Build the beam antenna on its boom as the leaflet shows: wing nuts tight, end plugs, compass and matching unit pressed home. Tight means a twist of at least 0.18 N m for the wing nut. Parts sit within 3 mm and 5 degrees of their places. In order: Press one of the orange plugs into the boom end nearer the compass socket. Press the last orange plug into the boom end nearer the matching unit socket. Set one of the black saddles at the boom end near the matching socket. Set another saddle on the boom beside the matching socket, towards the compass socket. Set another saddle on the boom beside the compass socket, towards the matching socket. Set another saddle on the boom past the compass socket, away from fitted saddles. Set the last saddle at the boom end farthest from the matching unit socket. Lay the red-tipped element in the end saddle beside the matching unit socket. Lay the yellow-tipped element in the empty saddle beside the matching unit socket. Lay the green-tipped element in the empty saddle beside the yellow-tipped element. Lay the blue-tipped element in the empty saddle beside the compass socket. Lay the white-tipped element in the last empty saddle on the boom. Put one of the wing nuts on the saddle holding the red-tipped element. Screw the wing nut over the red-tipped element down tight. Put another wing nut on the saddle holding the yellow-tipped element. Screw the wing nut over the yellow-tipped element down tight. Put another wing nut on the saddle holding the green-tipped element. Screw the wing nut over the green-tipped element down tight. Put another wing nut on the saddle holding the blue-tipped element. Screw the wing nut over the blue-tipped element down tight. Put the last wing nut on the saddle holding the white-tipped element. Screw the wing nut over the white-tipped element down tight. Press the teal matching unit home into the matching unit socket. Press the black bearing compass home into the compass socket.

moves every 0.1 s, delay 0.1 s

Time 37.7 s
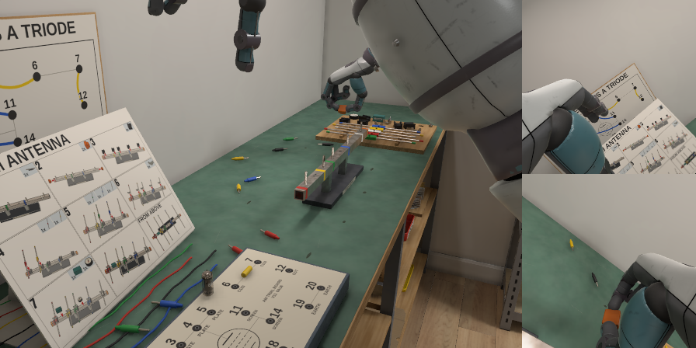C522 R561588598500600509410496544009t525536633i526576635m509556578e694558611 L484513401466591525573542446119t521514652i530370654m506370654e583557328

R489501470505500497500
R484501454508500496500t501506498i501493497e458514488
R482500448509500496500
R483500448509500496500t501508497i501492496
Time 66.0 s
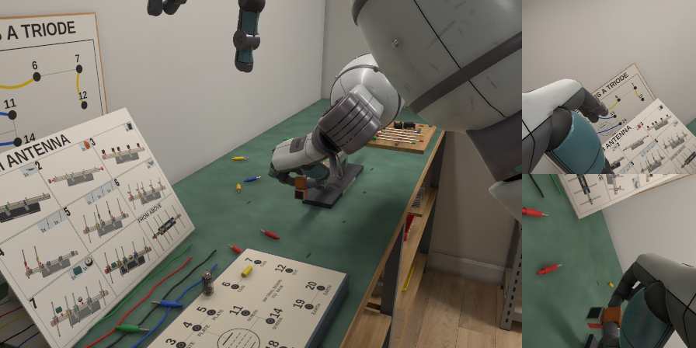C522 R523601487522577560407497538007t524537633i527576635m509554583e590537544 L484513400466591525573542446119t521514652i530370654m506370654e583557328

R499500497500500501500e500505497
R497499492501500503500m500501497e500508492
R495499487501500503500e499512486
R492500483e498510481
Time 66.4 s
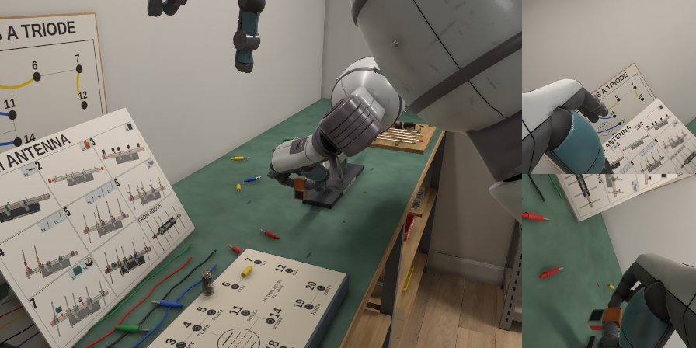C522 R522601485520577560408495538007t524537633i527576635m509555580e590539543 L484513401466591525573542446119t521514652i530370654m506370654e583557328

R494508484
R496516490e501514487
R499519499e505519494
R502515503e507519500
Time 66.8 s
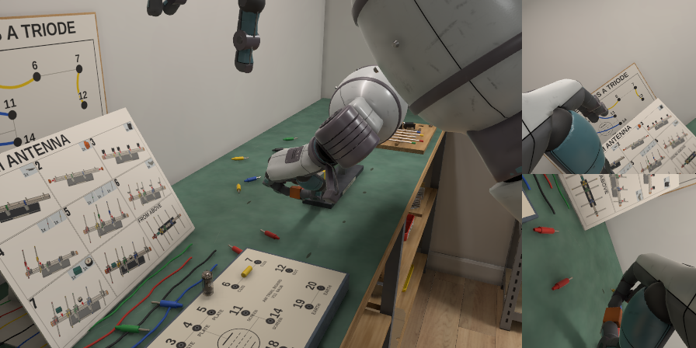C522 R520605479520577560408494538008t524537633i527576635m509555579e590543536 L483513400466591525573542446119t521514652i530370654m506370654e583557328

R501506504e505511502
hold
hold
R500500500
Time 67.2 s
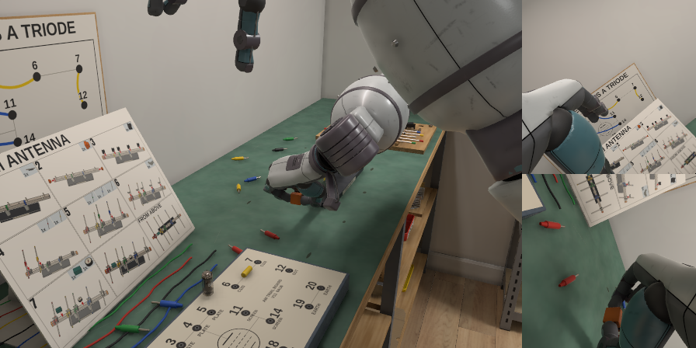C522 R520608480519577560408494538008t524537633i527576635m509555579e592549536 L484513401466591525573542446119t521514652i530370654m506370654e583557328

hold
hold
R500499501
R501499502
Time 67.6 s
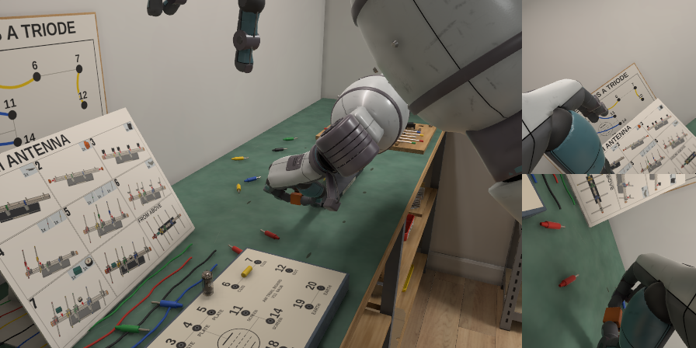C522 R520608480519577560408494538008t524537633i527576635m509555579e592549537 L483513400466591525573542446119t521514652i530370654m506370654e583557328

R502499503
R502500504
R502500505
R502501506
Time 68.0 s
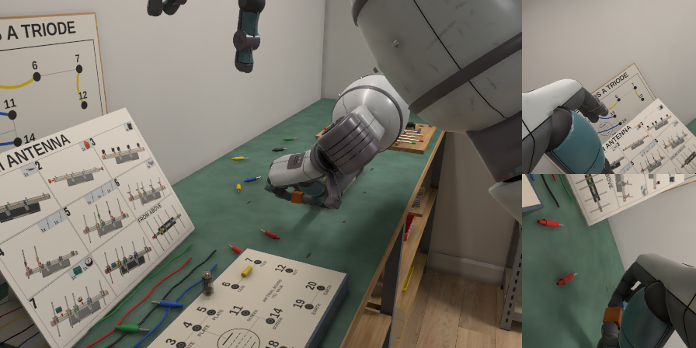C522 R521608481519577560408494538008t524537633i527576635m509555579e592549538 L483513400466591525573542446119t521514652i530370654m506370654e583557328

R502501505
R501501504501500500500
hold
R501500503500500500500
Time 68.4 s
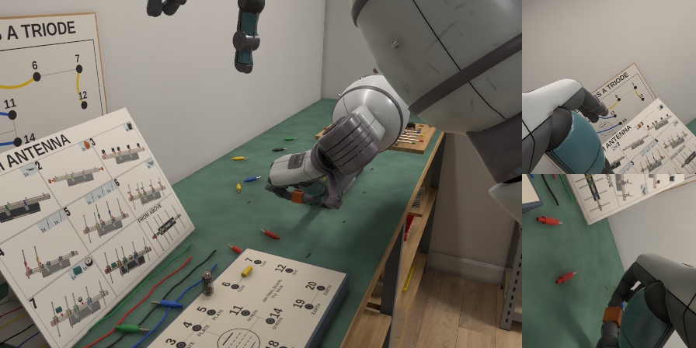C522 R521608482519577561407493537008t525537633i527575635m509555579e593549538 L483513400466591525573542446119t521514652i530370654m506370654e583557328

hold
hold
R502501504t502517493i503484492m500501499
R502501506500499500500i503483491
R503501507t502518493
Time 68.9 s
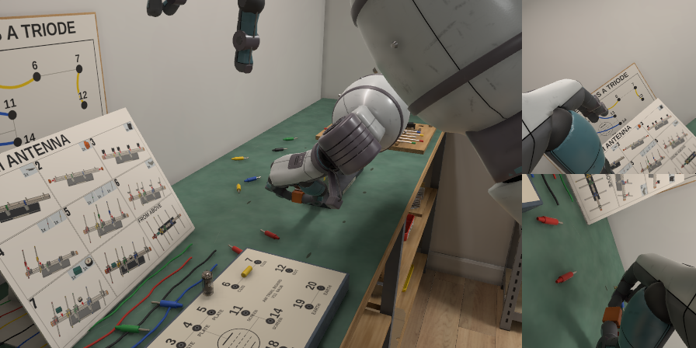C522 R521608482519577561407493537008t525537633i527576635m509555579e593549539 L483513400466591525573542446119t521514652i530370654m506370654e583557328

R504501509
R504502510
R504502510
R504502509
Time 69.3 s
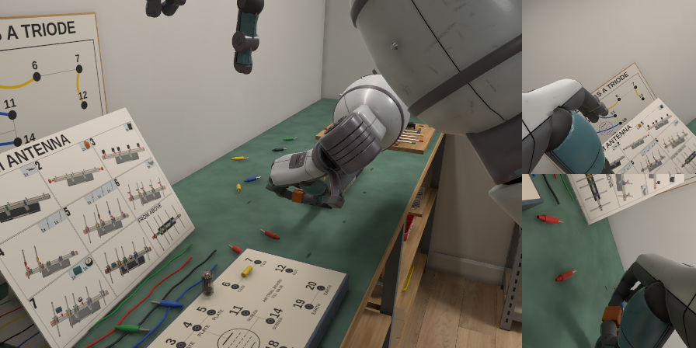C522 R521608483518577561407494536008t527538632i527576635m509556579e593549540 L483513400466591525573542446119t521514652i530370654m506370654e583557328

hold
R503502508
hold
hold
R501501503t500509497i502491496
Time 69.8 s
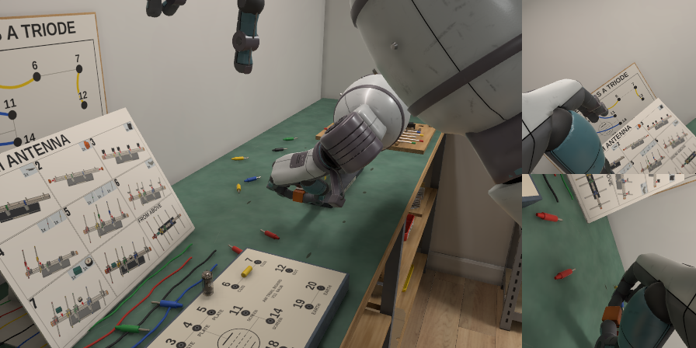C522 R522608483519577561407494536008t527538632i527576635m509556579e593549541 L483513400466591525573542446119t521514652i530370654m506370654e583557328

R500501500t501500500i500499500
R500500499t500499500i500501500
hold
Rt500499500
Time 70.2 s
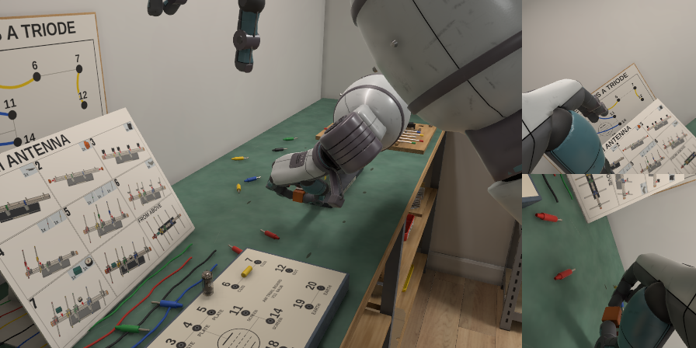C522 R522608483519577561407494537010t527536633i526577635m509556579e593549540 L483513401466591525573542446119t521514652i530370654m506370654e583557328

R500501500t500499500i500500499
R498502496500501500500t500495500i499505499m500500501
R496502492501502500500t499494500i499508500m500499506
R495502488501502500500t498494501m500500507
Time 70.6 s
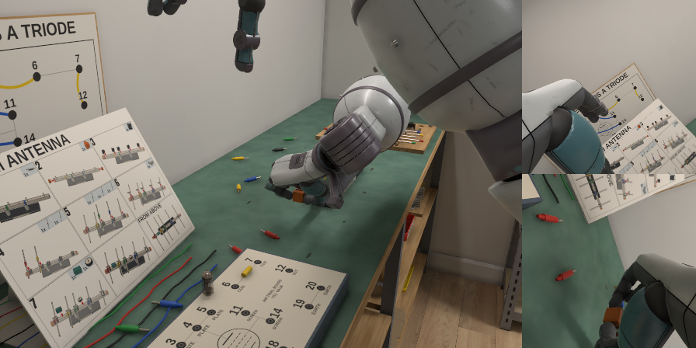C522 R521608482519577561407494537015t527533633i526580634m509556579e593549539 L484513401466591525573542446119t521514652i530370654m506370654e583557328

R495502489501502500500t498499501i500503501m500500507e495498483
R496502493501502500500t499502500m500500507e496497489
R498500497t499503500i500499500m500499506
Rm500499505
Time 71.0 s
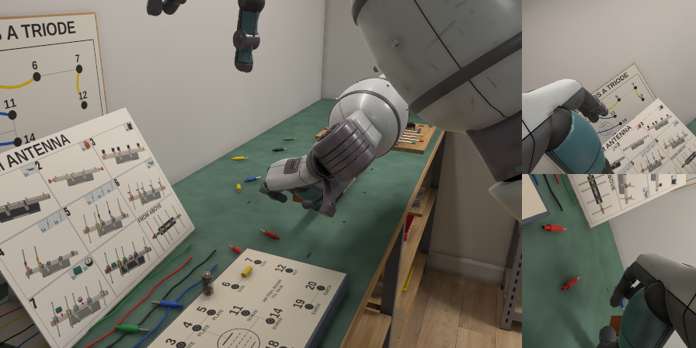C522 R519609479521576562409493540019t525531633i526585635m509555589e591549533 L483513400466591525573542446119t521514652i530370654m506370654e583557328

hold
hold
Rm500500501
Rt500502500i500497500
Rt500504500i501495500
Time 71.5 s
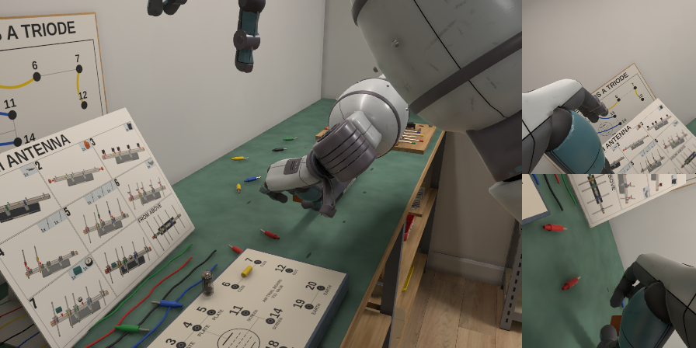C522 R519609478521576562409493540017t524532633i525584635m509554593e591549532 L484513400466591525573542446119t521514652i530370654m506370654e583557328

Rt500504500
Ri501495500
Rt500502500i500496501
Rt500502500i500496501
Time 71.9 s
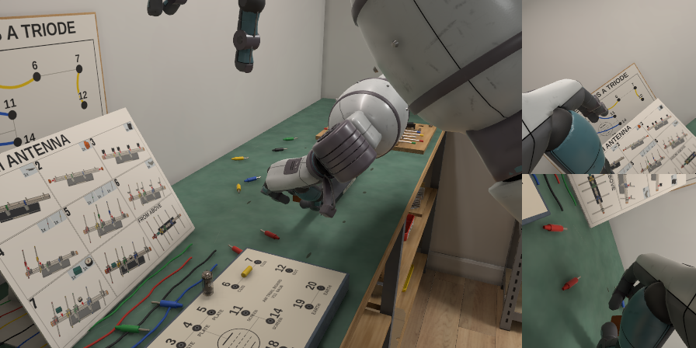C522 R519609478521576562409493540010t524536633i527578635m509554593e591549532 L483513400466591525573542446119t521514652i530370654m506370654e583557328

Rt500502500i500495500
Rt500503500i501494500
Rt500504500i501494500
Rt500504500i501495500
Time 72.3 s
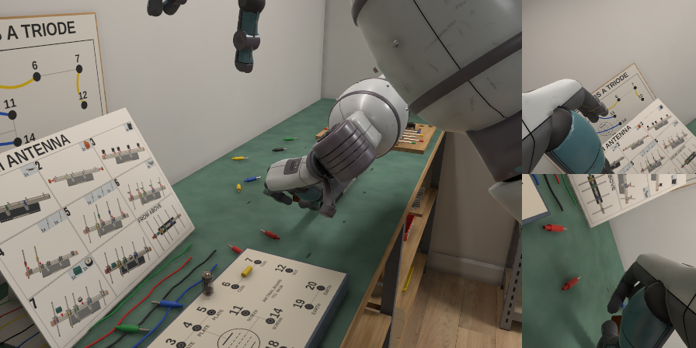C522 R519609478521576562409493540004t524539634i527572636m509554593e591549532 L483513400466591525573542446119t521514652i530370654m506370654e583557328

Rt500504500i501494500
Rt499504500
Rt500504500
Rt500505500
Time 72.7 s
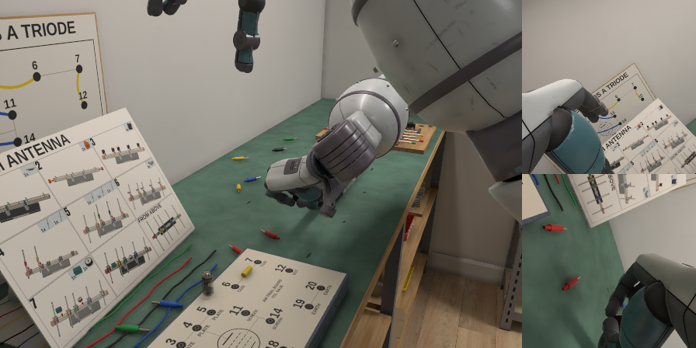C522 R519609478521576562409493540000t524544634i528566636m509554593e591549532 L483513400466591525573542446119t521514652i530370654m506370654e583557328

R501500502t500505500
R502500504t500505500
R503501506t500501499i500498499
R503501507t501505497i501494497m500500498
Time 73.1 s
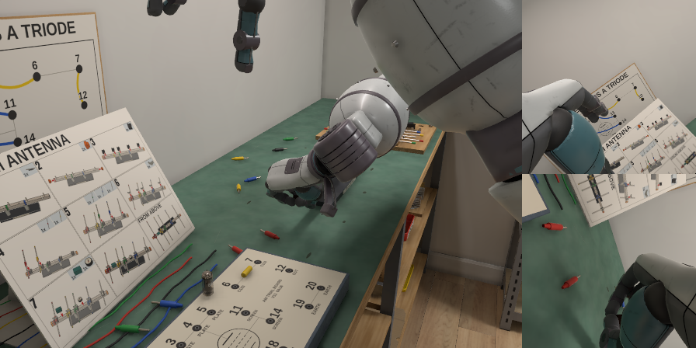C522 R520609479521576562408493540000t525549634i528566636m509554593e591549533 L483513400466591525573542446119t521514652i530370654m506370654e583557328

R503501509t501509494i502489493m500499496e501497508
R504500510t500513493i502487492e501496510
R503500510m500500496e501497509
Rm500500496
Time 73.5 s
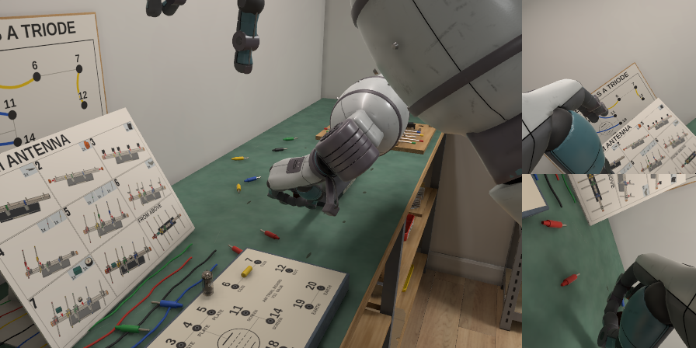C522 R521609480521576562408493539000t527549632i530564635m509554589e591548535 L483513400466591525573542446119t521514652i530370654m506370654e583557328

Rt499512494m500500496
Rm500500496
Rm500500496
Rm500500496
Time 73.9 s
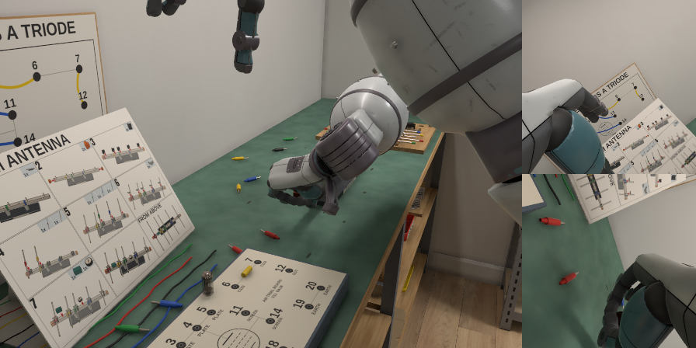C522 R521609481521576562408493540000t527549632i530564635m509554584e591548536 L483513400466591525573542446119t521514652i530370654m506370654e583557328

Rm500500496
R502500506m500501497
R502499507
Rm500502499
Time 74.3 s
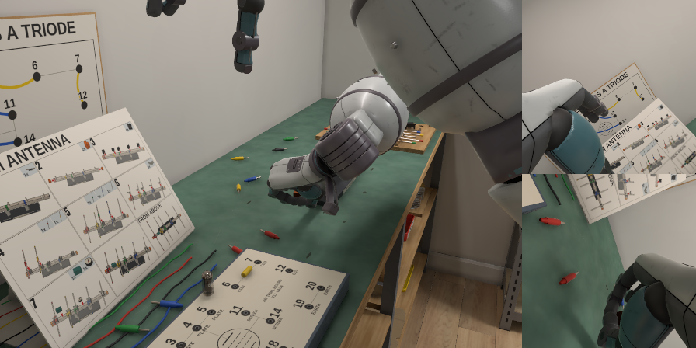C522 R521609481521576562408493540000t527549632i530564635m509555580e591548536 L483513400466591525573542446119t521514652i530370654m506370654e583557328

hold
hold
R502498505
R502498506
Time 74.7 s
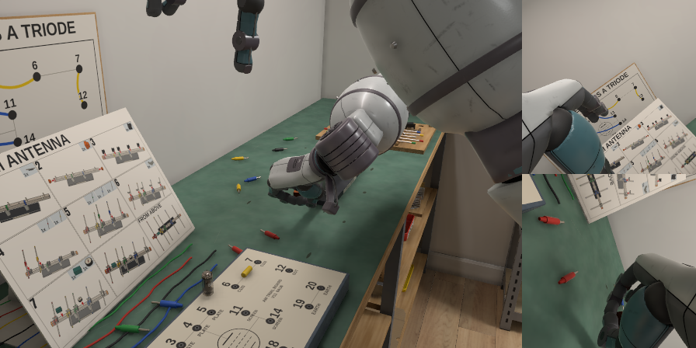C522 R521609481521576562408493540000t527549632i530564635m509556579e591548536 L483513400466591525573542446119t521514652i530370654m506370654e583557328

R501499507
R501501506
R502502506
R504502505
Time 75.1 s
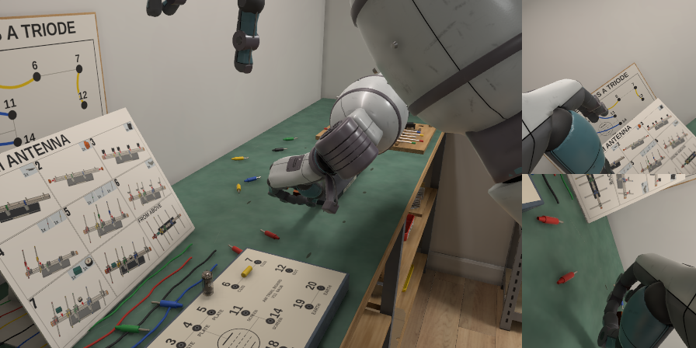C522 R521608482521576562408493540000t527549632i530564635m509556579e591548536 L483513400466591525573542446119t521514652i530370654m506370654e583557328

R504501505
R504500505
R502498506
hold
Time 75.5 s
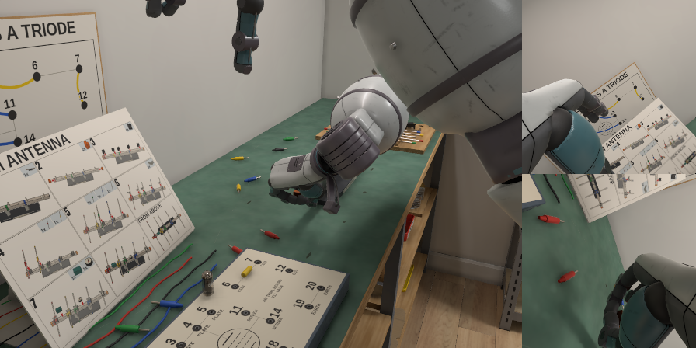C522 R521608481521576562408493540000t527550632i530564635m509556579e592548537 L483513400466591525573542446119t521514652i530370654m506370654e583557328

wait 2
R501499506
hold
R501499504e498493503
R499498501e497493499
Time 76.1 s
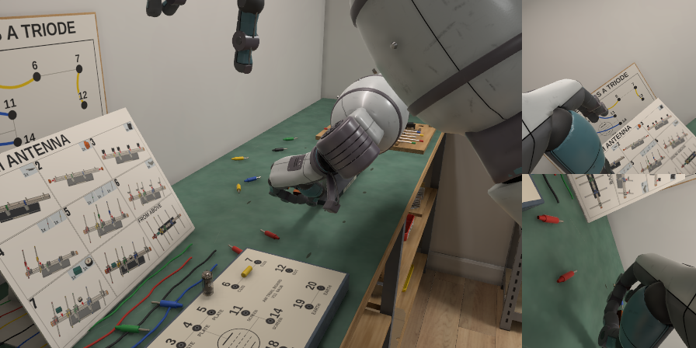C522 R521608482521576562408493540000t527550632i530564635m509556579e591547537 L483513400466591525573542446119t521514652i530370654m506370654e583557328

R498493499e496489498
R498486498e493481500
R499481498e490473501
R499481498e491474502
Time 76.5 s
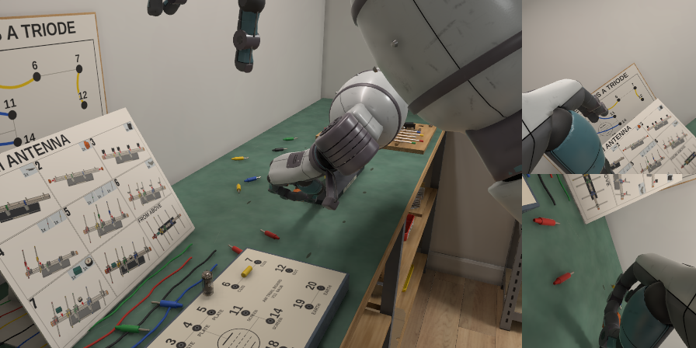C522 R521605481521576562409493540000t526550632i530564635m509556579e590543536 L483513401466591525573542446119t521514652i530370654m506370654e583557328

R499485499e494481501
hold
R500498500
Rt501509495i501490494m500500498
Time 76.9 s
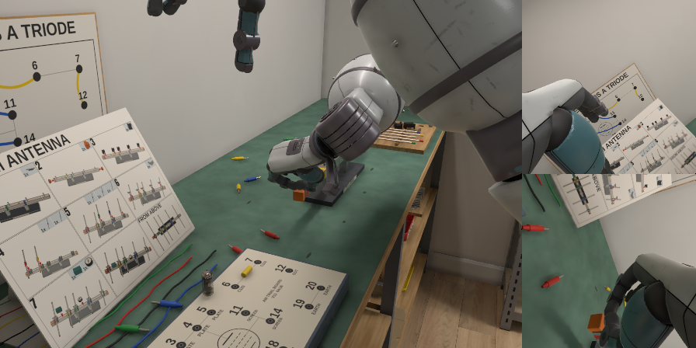C522 R520600481521576562409493540000t525550632i530564635m509556579e587535536 L483513400466591525573542446119t521514652i530370654m506370654e583557328

Rt500505497i500495496m500501497
Rt499500499i500499499m500501497
Rt499498500i500502500
Rt499493501i499507501m500499503
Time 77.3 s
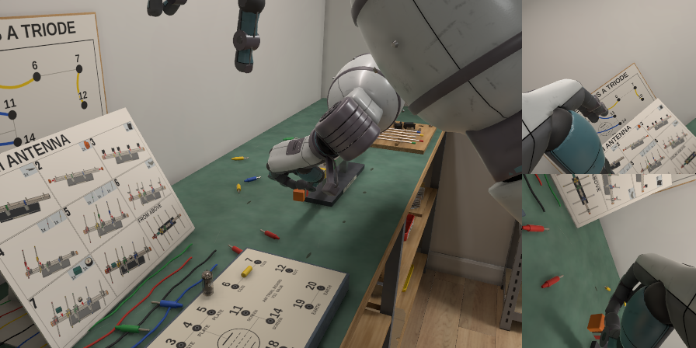C522 R520599481521576562409493540000t525549632i528565635m509557576e587535536 L483513400466591525573542446119t521514652i530370654m506370654e583557328

Rt499486502i498516501m500498510
Rt500482502i498520500m500498511
Rt500486502m500499512
Rt500493500m500499509
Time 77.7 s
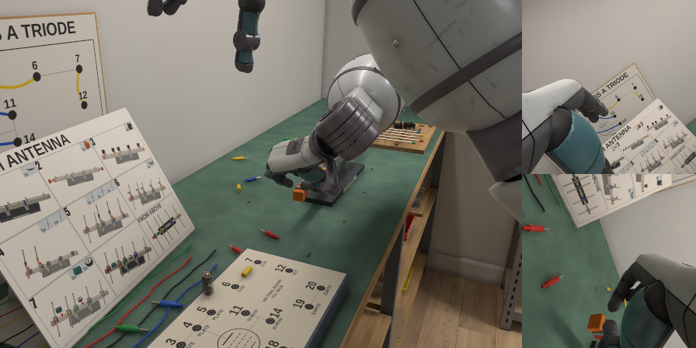C522 R520599481521576562409493540010t523536634i526579636m509555584e587535536 L483513400466591525573542446119t521514652i530370654m506370654e583557328

Rt500498499
Rm500500502
R500501500
R500507502500499500500e504510502
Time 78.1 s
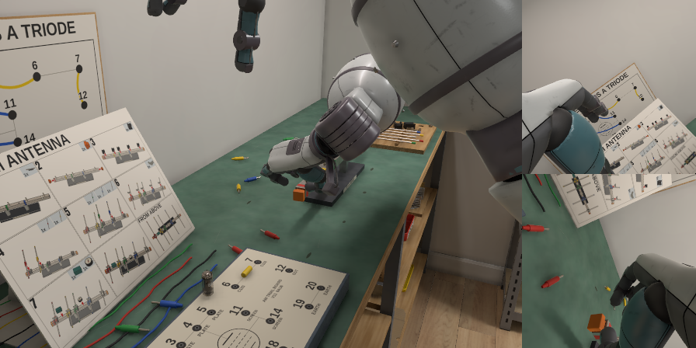C522 R520599481521576562409493540020t524530633i526587635m509554593e587535536 L483513400466591525573542446119t521514652i530370654m506370654e583557328

R500513504500498500500t500501500i499499500e508520504
R501517506500498500500e511526506
R502516506500498500500e511525506
R503512506e508517505
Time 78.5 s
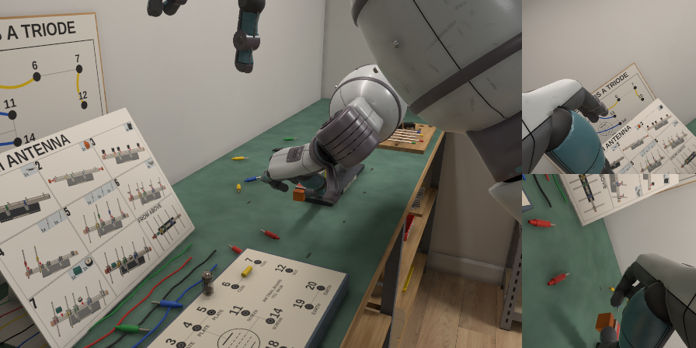C522 R521605482520576562408493538020t524530633i525586635m509554593e590542538 L483513400466591525573542446119t521514652i530370654m506370654e583557328

R503508506
hold
R501502501
hold
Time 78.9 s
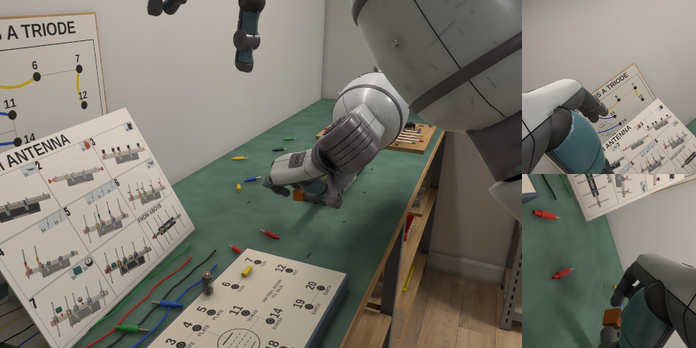C522 R521608484519576562407493537019t524530633i525586635m509554593e592546540 L484513400466591525573542446119t521514652i530370654m506370654e583557328

hold
Rt500503500i500497500
Rt501504500i501495500
hold
Rt500503500i500495500
Ri500495500
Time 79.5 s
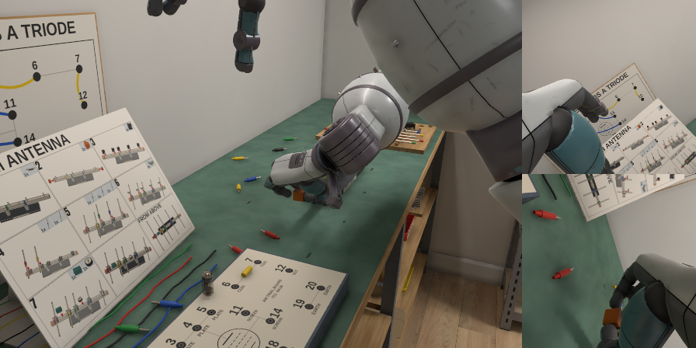C522 R521608484519576562407493537013t524534633i526581635m509554593e592546540 L483513400466591525573542446119t521514652i530370654m506370654e583557328

Rt500502500i501495500
Rt500498500i501495500
Rt500500499i500499499
Rt501505498i501495498m500500497
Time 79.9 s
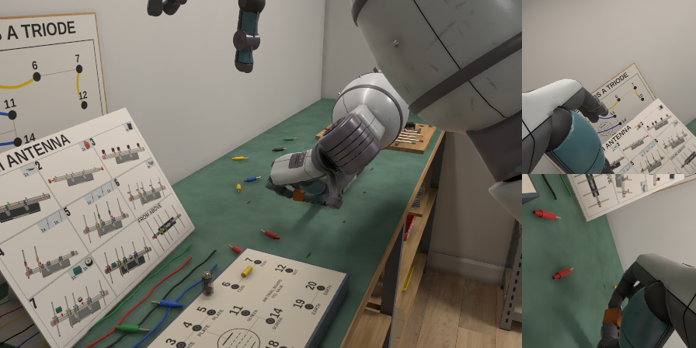C522 R521608484519576562407493537010t524535633i527577636m509554593e592546540 L483513400466591525573542446119t521514652i530370654m506370654e583557328

Rt501510497i501492496m500499496
Rt501510496i502491495
Rt501510496i502489495m500500496
Rm500500496
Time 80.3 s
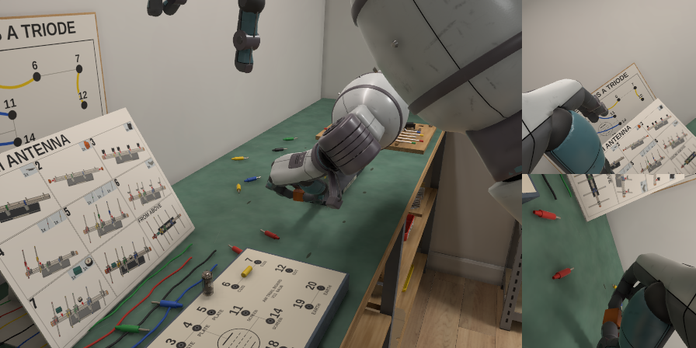C522 R521608484519576562407493537008t524537633i527576635m509553589e592546540 L483513400466591525573542446119t521514652i530370654m506370654e583557328

Rm500500496
Rt500509497m500500496
Rm500500496
hold
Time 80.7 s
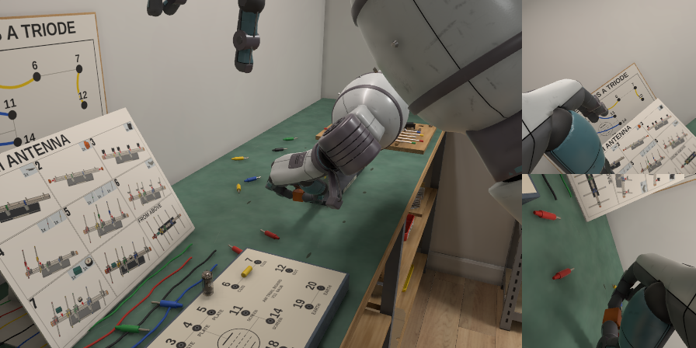C522 R521608484519576562407493537007t525537632i527576635m509554584e592546539 L483513400466591525573542446119t521514652i530370654m506370654e583557328

R501500501499502500500m500501497
R501499502498505501500
R500499502496507502500e500498501
R500499503496507502500m500501498e497492502
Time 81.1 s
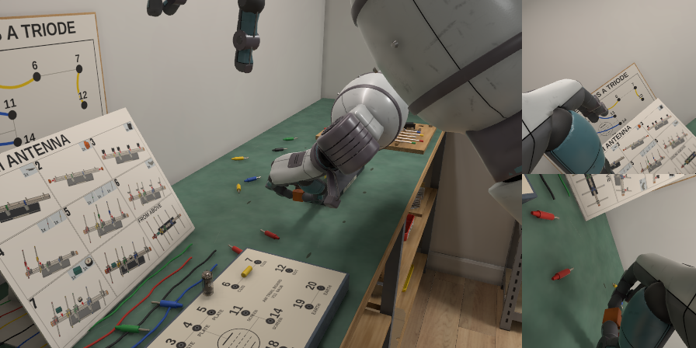C522 R521608484521577560409493540008t525537632i527576635m509555580e592547539 L483513400466591525573542446119t521514652i530370654m506370654e583557328

R501499503496507502500e497490502
R501499503496507502500e498492503
R501499503497505502500
R501500503498503501500
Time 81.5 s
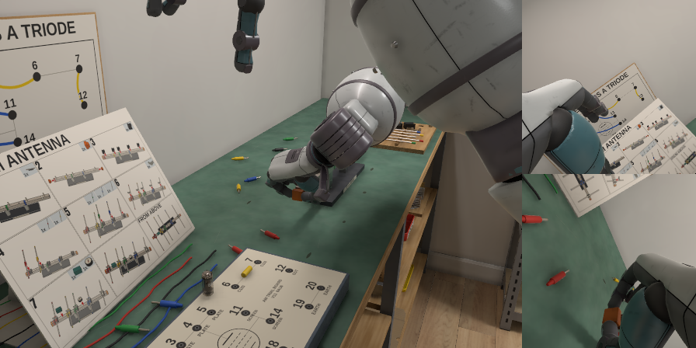C522 R521607484524581554413493549008t525537632i527576635m509556579e591543539 L483513400466591525573542446119t521514652i530370654m506370654e583557328

hold
hold
R502500503500501500500t500513495i502485492e498495502
R502500504500502500500t501514495i503484492e497491502
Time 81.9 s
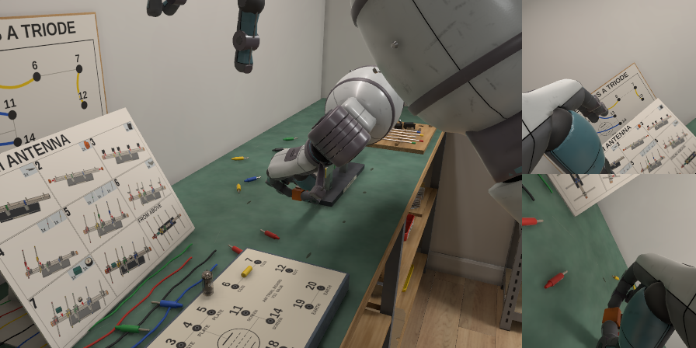C522 R521607484525582552415493552008t525538632i527576635m509556579e591544540 L483513400466591525573542446119t521514652i530370654m506370654e583557328

R502501505500503500500e497491501
R502501506500503500500i503483492e498493502
R502501506e500496503
R503501506e501499505
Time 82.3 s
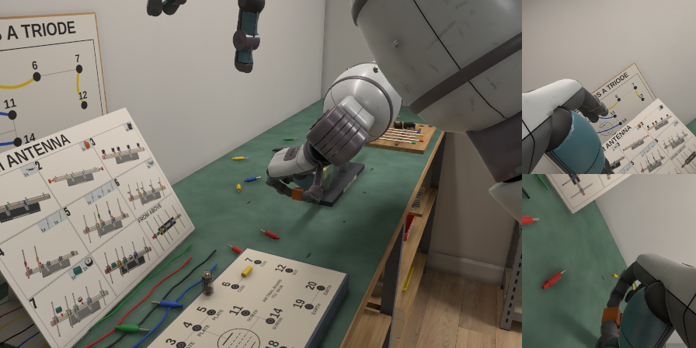C522 R522607485526582551416493554008t526538632i528576635m509556579e589540539 L483513400466591525573542446119t521514652i530370654m506370654e583557328

R503501506
hold
hold
hold
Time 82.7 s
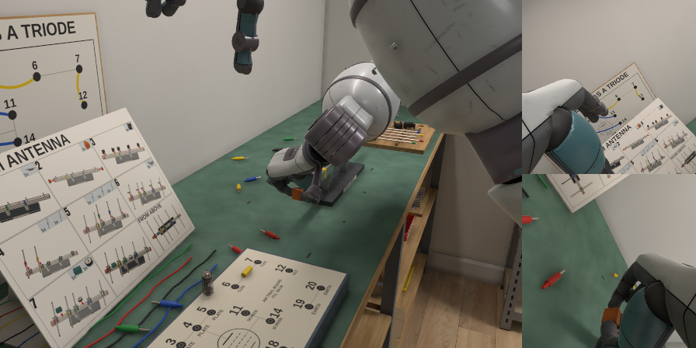C522 R521607485527582551417493555008t526537632i526576635m509556579e589540539 L483513400466591525573542446119t521514652i530370654m506370654e583557328

hold
hold
R502502507
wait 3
R503502507500499500500
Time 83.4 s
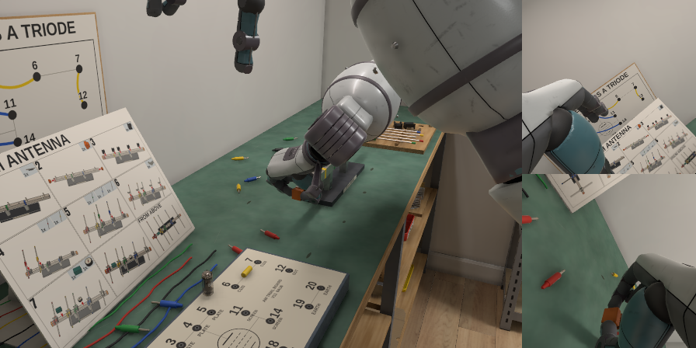C522 R521607485527582551417493555008t526537632i526576635m509556579e589540539 L483513400466591525573542446119t521514652i530370654m506370654e583557328

R503502507500497500500t498515494i503484491e505506509
R503502507500495500500e507509511
R503502507500495501500e507509511
R503502507500496501500e505505510
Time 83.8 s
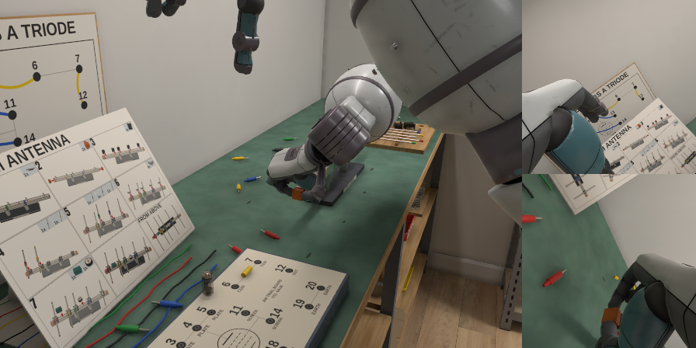C522 R521607485525582552414494550008t526537632i527575635m509556579e590541541 L483513400466591525573542446119t521514652i530370654m506370654e583557328

R502501506500497500500
hold
hold
hold
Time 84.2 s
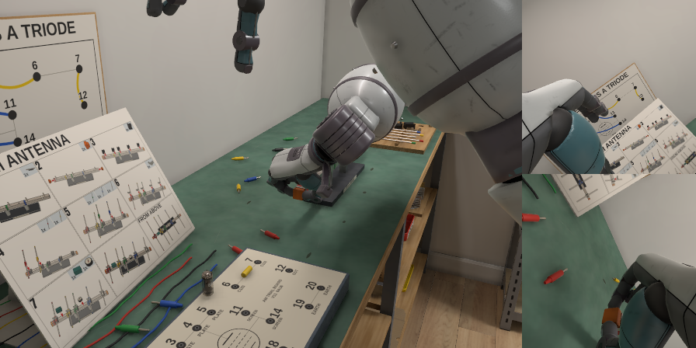C522 R522607486522581553412493547008t525537632i527575635m509556579e591542542 L483513400466591525573542446119t521514652i530370654m506370654e583557328

hold
R502501506
R502501507
R502501508
R503501508
hold
Rt501516494i503485493
